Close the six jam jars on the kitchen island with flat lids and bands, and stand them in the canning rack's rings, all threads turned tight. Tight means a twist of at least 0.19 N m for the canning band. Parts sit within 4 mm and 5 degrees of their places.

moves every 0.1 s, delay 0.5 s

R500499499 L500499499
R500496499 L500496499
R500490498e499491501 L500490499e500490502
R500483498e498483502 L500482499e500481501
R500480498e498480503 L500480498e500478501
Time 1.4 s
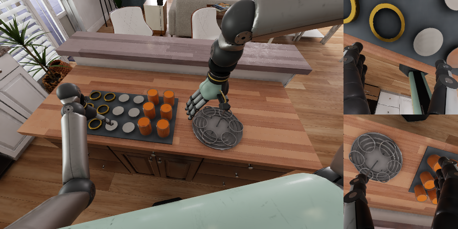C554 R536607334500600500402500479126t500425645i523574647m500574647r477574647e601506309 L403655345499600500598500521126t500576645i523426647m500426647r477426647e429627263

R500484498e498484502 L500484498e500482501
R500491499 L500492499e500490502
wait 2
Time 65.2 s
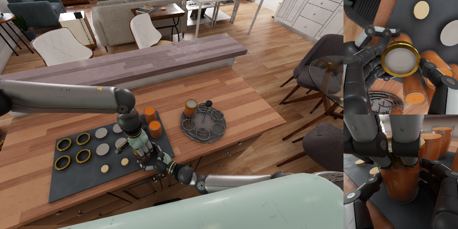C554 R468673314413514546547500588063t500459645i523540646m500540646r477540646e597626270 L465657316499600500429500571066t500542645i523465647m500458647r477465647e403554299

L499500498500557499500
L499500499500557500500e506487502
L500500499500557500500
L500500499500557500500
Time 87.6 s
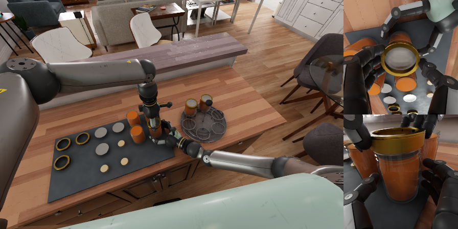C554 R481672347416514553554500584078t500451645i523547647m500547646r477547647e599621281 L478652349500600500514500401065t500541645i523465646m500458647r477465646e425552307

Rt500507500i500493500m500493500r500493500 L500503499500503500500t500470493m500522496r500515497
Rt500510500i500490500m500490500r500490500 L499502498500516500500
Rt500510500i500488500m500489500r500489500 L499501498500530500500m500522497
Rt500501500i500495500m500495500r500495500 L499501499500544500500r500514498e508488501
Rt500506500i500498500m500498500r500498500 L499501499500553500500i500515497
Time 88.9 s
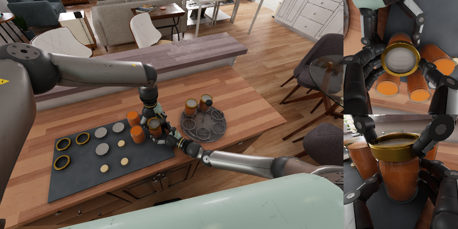C554 R481671347417513553554500584063t500459645i523540647m500540647r477540647e599620281 L478654350500600500414500449065t500541645i523465646m500458646r477465646e430544308

L499501498500555501500e505499500
L499501498500554500500e502504501
L499501498500556500500e500505501
L499501498500556500500
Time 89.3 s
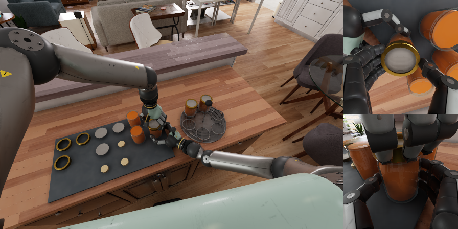C554 R481672347417513553554500584063t500459645i523539647m500539646r477539647e599621281 L478655350500600500406500533065t500541645i523465646m500458646r477465646e434538308

L499501498500556500500e503499500
L499501498500556500500e500505501
L499501498500555500500e499502500
L498501498500555500500e501501500
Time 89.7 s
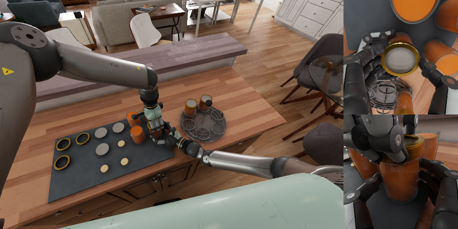C554 R481672347417514553554500584063t500459645i523539647m500539646r477539646e599621281 L478655350500600500462500592065t500541645i523465646m500458646r477465646e436536307

L499501498500555500500e500501500
L499501498500555500500e501503501
L498501498500554499500e501499500
L498501498500555499500e501500500
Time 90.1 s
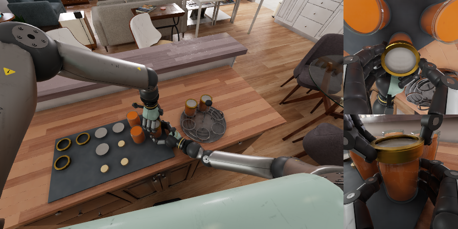C554 R481672347417514553554500584063t500459645i523539647m500539646r477539646e599621281 L478655350500600500544500590065t500541645i523465646m500458646r477465646e437536308

L498501498500551500500e499506501
L499501498500543500500e494509501
L499501498500530500500e494509501
L498501498500514500500
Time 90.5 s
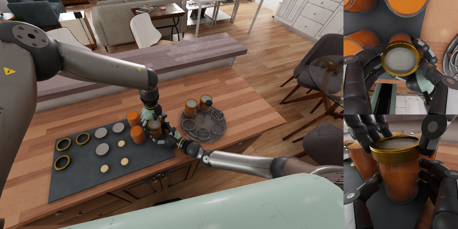C554 R481673347417514553554500584063t500459645i523539647m500539646r477539646e599621281 L479656350500600500596500528065t500541645i523465646m500458646r477465646e437536308

hold
L499500498500500500500
hold
Lt500483498i500508499m500512499r500508499
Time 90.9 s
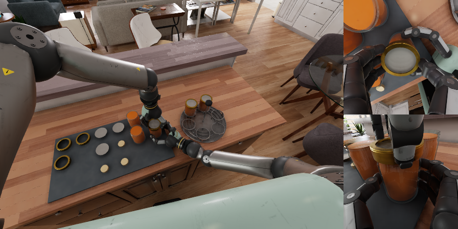C554 R481672347417514553554500584063t500459645i523539647m500539646r477539646e599621281 L478655349500600500591500459065t500541645i523465646m500458646r477465646e436536308

L499501499500500499500t500498500i500501500m500501500r500501500e498507501
L499501499500501499500t500501500i500499500m500499500r500499500e496509501
L499500498500501500500e497509501
L499500498500501500500t500500499i500499500m500499500r500499500e499508501
L499501499499501500500t500501500i500499500m500499500r500499500
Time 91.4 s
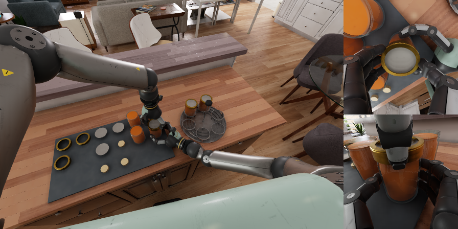C554 R481672347417514553554500584063t500459645i523539647m500539646r477539646e599621281 L478656349500600501588500453065t500541645i523465646m500458646r477465646e435537308

L499500499500494500500t500503500i500496500m500496500r500496500
L500499498500478500500i500496500r500496500
L500498499500463500500i500497500m500498500r500497500
L499499499500451500500t500501500i500496500m500501500r500496500
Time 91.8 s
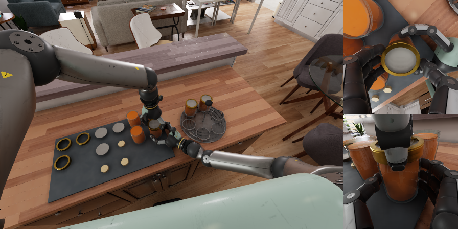C554 R481672347417514553554500584063t500459645i523539647m500539646r477539646e599621281 L478656349500600501587500451069t500544645i523463646m500457646r477464646e434539308

L499499499501444500500t500499500m500502500r500496500
L499499499501442500500m500503500
L500499499500442500500e496514500
L500499499500443500500
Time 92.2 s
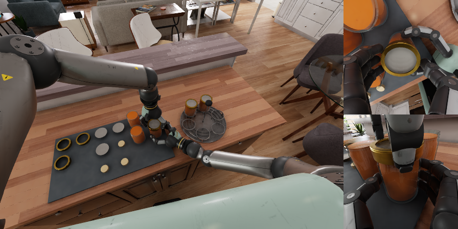C554 R481672347417514553554500584063t500459645i523539647m500539646r477539646e599621281 L478656349500600500596500471074t500546645i523460646m500454646r477461646e433541308

L500499499500444501500
L499499499500443500500
L499500499500442500500e498514499
L499500499500442500500e501508500
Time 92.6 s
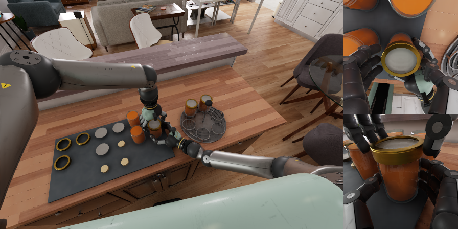C554 R481672347417514553554500584063t500459645i523539647m500539646r477539646e599621281 L478656349500600501585499552073t500546645i523457646m500455646r477457646e428548308

L500499499500442500500e502501500
L499499499500442501500e502501499
L499499498500445501500e504497501
L499499498500455500500e504492502
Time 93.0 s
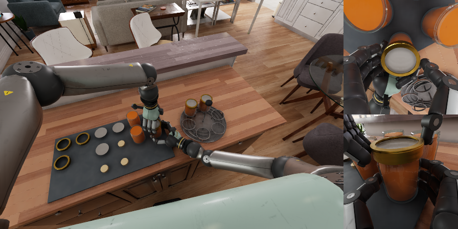C554 R481672347416514553554500584063t500459644i523539647m500539646r477539646e599621281 L478655350500600500516500599072t500546645i523457646m500456646r477457646e426554307

L499499499500467500500
L499499499500484500500
hold
hold
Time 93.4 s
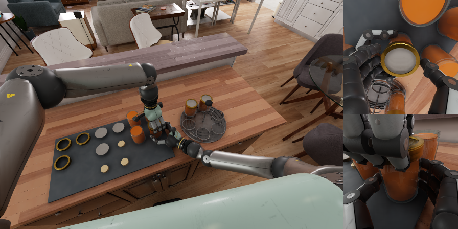C554 R481672347416514553554500584063t500459644i523539647m500539646r477539646e599621281 L478656350499600500434500575072t500546645i523457646m500456646r477457646e426556307

L499499498500500500500t500499500i500501500m500501500r500501500
Lt500495500i500505500m500505500r500505500
Lt500492500i500508500m500508500r500508500
Lt500489500i500506500m500501500r500510500
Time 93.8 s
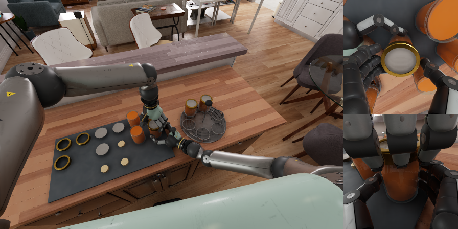C554 R481672347416514553554500584063t500459644i523539647m500539646r477539646e599621281 L478656350500600500410500544072t500546645i523457646m500456646r477457646e427555307

Lt500500501i500505500m500499500r500505500
Lt500501500i500505500r500500501
Lt500497500i500501500m500502500r500501500
Lt500489499i500503500m500506500r500505500
Lt500481497i500506499m500509499r500509498
Lt500480496i500508499m500510499r500510498
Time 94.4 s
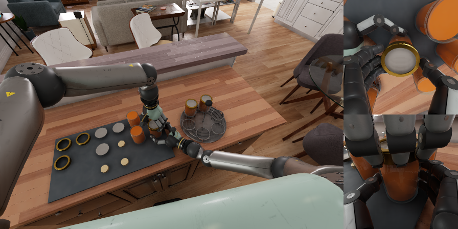C554 R481672347416514553554500584063t500459644i523539647m500539646r477539646e599621281 L478656350499600500410500544067t500543645i523463646m500457647r477463647e427555307

L500500499500501500500i500509499m500511499r500510498
L500499499500514500500t500481497i500509499
L500499498500530500500r500510499
L500500498500543499500
L500500498500553499500e506484502
L500500498500557500500
L500500498500557500500
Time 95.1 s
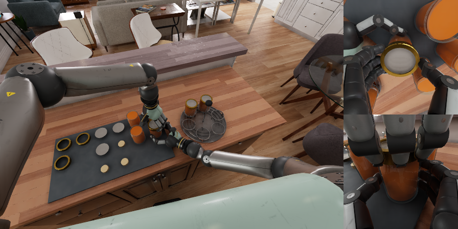C554 R481672347417514553554500584063t500459644i523539647m500539646r477539646e599621281 L478656350499600500411500547066t500541645i523464646m500457646r477464646e427555307

L500500498500557499500
L499500498500558499500
L499500497500557500500e512484500
L499500497500556500500
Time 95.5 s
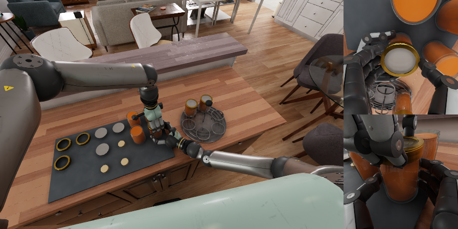C554 R481672347417514553554500584063t500459644i523539647m500539646r477539646e599621280 L478656350500600500461500592066t500541645i523465646m500457646r477464647e428550307

L499500497500556500500
L499500498500556499500e507494500
L498500498500553499500e498501500
L498500498500546500500e494511501
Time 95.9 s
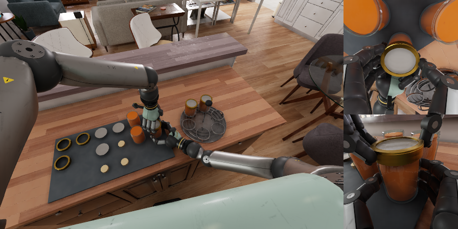C554 R481672347417514553554500584063t500459644i523539647m500539646r477539646e599621281 L478656350500600500546500589066t500541645i523465646m500457646r477464647e432543308

L498500498500537500500e492513501
L498500498500529500500e494513501
L498500498500523500500
L498500498500519500500
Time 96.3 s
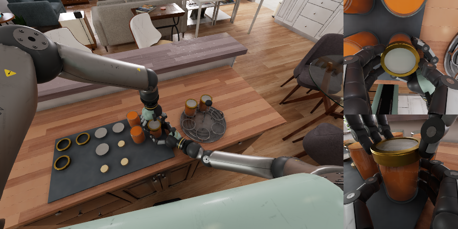C554 R481672347416514553554500584063t500459644i523539647m500539646r477539646e599621281 L478656350500600500597500525066t500541645i523465646m500457646r477464647e436537308

Ri500484498m500484498r500485498 L499500498500513500500
hold
hold
R499499498500499500500t500527494i500487498m500486498r500487498 Lt500483498i500509499m500509500r500506499
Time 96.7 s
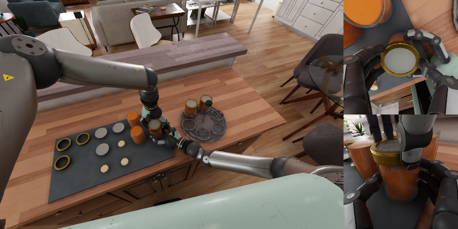C554 R481673347417514554554500584063t500458645i523539646m500539646r477538646e599621281 L479657349500600500596500473066t500541645i523464646m500457646r477464647e433541308

Rt500512499i500494500m500494500r500494500 L499499499500500500500t500493500i500504500m500504500r500503500
R499499498500499500500t500499500i500500501m500500501r500500501 Lt500501500i500499500m500499500r500499500
Ri500501500m500501500r500501500 L499500500500500499500
R499499499500500500500t500499500 L499500499500499499500i500499500m500499500r500499500
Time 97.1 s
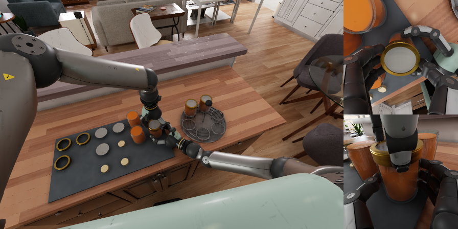C554 R481673348417514555555500583063t500458645i523539646m500538646r477538646e599621280 L478657349500600500592500460066t500541645i523463647m500457646r477466647e433541308

R499499499i500501500m500501500r500500499 L499499499500499500500t500501500i500499500m500499500r500499500
Rt500498500i500502500m500502500r500502500 L499499499500499500500t500502500i500497500m500497500r500498500
R499499499500501499500t500494500i500507500m500507500r500507500 L499498499500499500500t500506500i500493500m500494500r500492500
R499496499t500493500r500508500 L498490498500499500500t500507500i500491500r500489500
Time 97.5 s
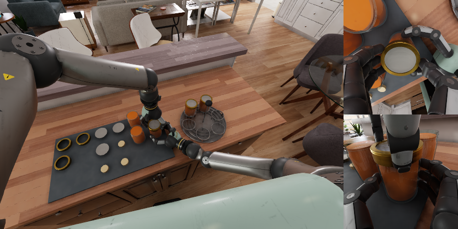C554 R481673347418514555556500583066t500457645i523540647m500540647r477540647e598621280 L478657349500600500592500461068t500543645i523462647m500456646r477465647e433541308

R499493499500499500500t500496500i500505500m500505500r500505500 L495482497t500505500i500493500m500497500r500491500
R499492499t500499500 L487481494501498500500t500501500
R499492499t500501500 L478485490500493500500m500502500
R499492499501499500500 L466490487500479500500
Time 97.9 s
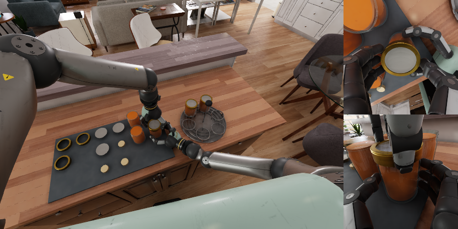C554 R481673347418514555556500583069t500455645i523541647m500541646r477541646e598622280 L478657349500600500593500463072t500545645i523461647m500455646r477463647e433541308

R499492499 L457495483500464500500
R498492499500499500500 L454498482500456500500
R498493499 L455499482500453500500
R500495499 L457499483500452500500
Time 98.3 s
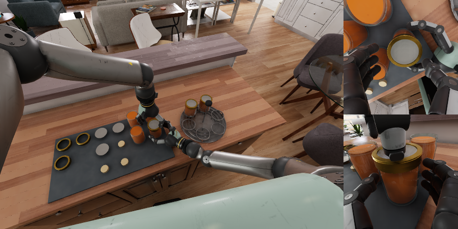C554 R480670347418514555556501583079t500450645i523547647m500547646r477547646e599621280 L474650348500600501594500466081t500550645i523453647m500451647r477453647e429536306

L460499484500452500500
R500499499 L461502484500452500500
L460505484499451501500
L460509484499452501500e472510479
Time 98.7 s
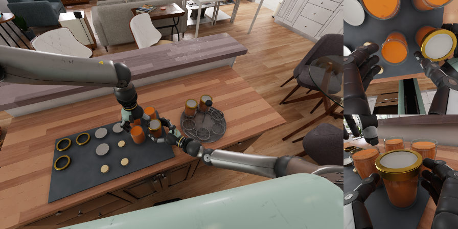C554 R480667347417514554555500584078t500451645i523547647m500547646r477547646e601620281 L459648342500600501599500511079t500549645i523453647m500452647r477453647e411536301

L461514485500452500500
L462521485500452500500
L462527485500454500500
L465531485500465501500
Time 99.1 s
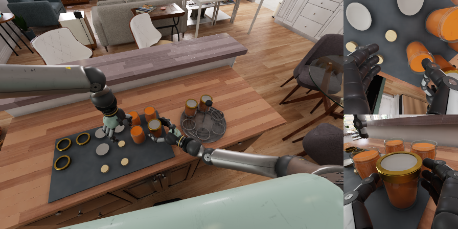C554 R481666348417514554555500584078t500451645i523547647m500547646r477547646e602619281 L439649334500600501559499581079t500549645i523453647m500452647r477453647e393540292

L470532487500479501500
L480526492500490500500
L489519494e499507498
L496509497e501502501
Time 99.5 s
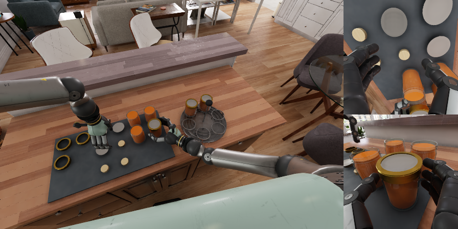C554 R480665348417514554555500584078t500451645i523547647m500547646r477547646e602619281 L422656327500600500490500599079t500549645i523453647m500452647r477453647e381546281

hold
hold
hold
hold
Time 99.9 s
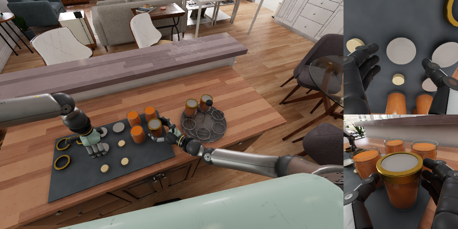C554 R481666348417514554555500584078t500451645i523547647m500547646r477547646e602619281 L411669323500600500462500592079t500549645i523453647m500452647r477453647e376555274

hold
L502499500
hold
hold
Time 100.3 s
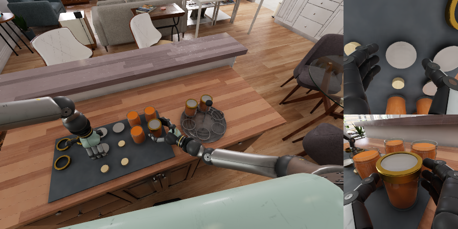C554 R481666348417514554555500584078t500451645i523547647m500547646r477547646e602619281 L410671323500600500462500593079t500549645i523453647m500452647r477453647e375555274

L501499499
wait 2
L501505500t500497500i500503500m500504500r500503500
L501511500i500501500m500502500r500501500
L501512499t500499500
